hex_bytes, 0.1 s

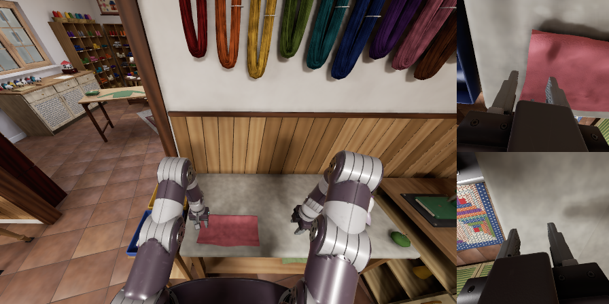R 334 746 347, -5 100 4, 0 -4 100, 46. L -139 819 393, 3 100 -8, 100 -4 -5, 46. Base. Camera 1717, 0 63 78, 100 -1 0

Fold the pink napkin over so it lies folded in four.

80080080080080080083A7FE7FE8227FF816802826800800800
